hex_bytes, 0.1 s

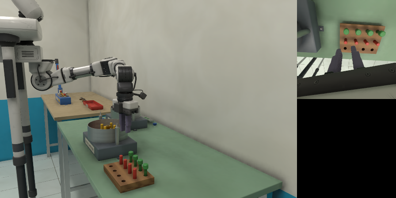R -94 291 947, 0 100 0, 71 0 -71, 24. Base. Camera 1290, 0 17 99, 100 -1 0

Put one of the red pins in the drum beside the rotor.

7838FE8597F28057E0C8E800800800
